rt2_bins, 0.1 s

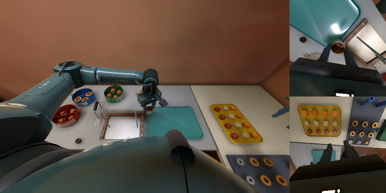R 406 -432 236, 0 0 -100, -84 -55 0, 37. L 409 80 111, 0 0 -100, -67 75 0, 42. Base. Head 16 49. Camera 105 20 562, 64 18 -75, 27 -96 0

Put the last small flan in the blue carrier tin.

0 128 128 128 128 128 128 169 130 147 129 128 128 130 159 128 128 128 128 128
